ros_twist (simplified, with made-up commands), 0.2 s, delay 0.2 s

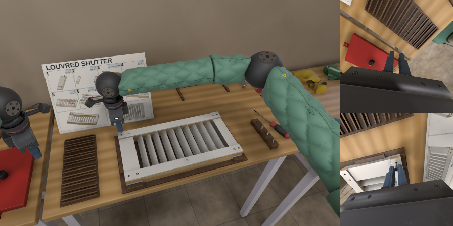R 743 215 97, 0 -1 -100, 100 -1 0, 10. L 648 481 162, 0 0 -100, -92 -38 0, 14. Base. Camera 139 193 736, 68 -21 -70, -29 -96 1

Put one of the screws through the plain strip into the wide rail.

right_twist: {linear: {x: -0.001, y: 0.000, z: -0.011}, angular: {x: 0.00, y: 0.00, z: 0.00}}
right_gripper: {position: 0.000}
left_twist: {linear: {x: 0.000, y: 0.000, z: 0.000}, angular: {x: 0.00, y: 0.00, z: 0.00}}
left_gripper: {position: 0.014}
cmd_vel: {linear: {x: 0.000, y: 0.000}, angular: {z: 0.00}}
